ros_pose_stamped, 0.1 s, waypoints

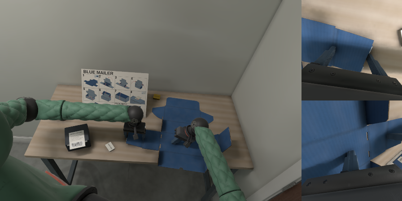R 691 -239 867, -13 48 -87, -21 84 50, 0. L 637 -20 867, 0 0 -100, -24 97 -1, 90. Base. Camera 65 -262 1882, 64 19 -75, 35 -93 7
right_pose: {position: {x: 0.6914, y: -0.2386, z: 0.8670}, orientation: {x: 0.120, y: -0.959, z: -0.255, w: 0.034}}
right_gripper: {position: 0.0000}
left_pose: {position: {x: 0.6369, y: -0.0197, z: 0.8673}, orientation: {x: -0.122, y: 0.993, z: -0.002, w: 0.002}}
left_gripper: {position: 0.0905}
base: {forward: 0.0000, left: 0.0000, turn_left: 0.000}

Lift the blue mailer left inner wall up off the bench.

right_pose: {position: {x: 0.6907, y: -0.2378, z: 0.8639}, orientation: {x: 0.120, y: -0.959, z: -0.253, w: 0.034}}
left_pose: {position: {x: 0.6408, y: -0.0260, z: 0.8679}, orientation: {x: -0.122, y: 0.992, z: -0.003, w: 0.002}}
base: {forward: 0.0001, left: -0.0001, turn_left: -0.001}
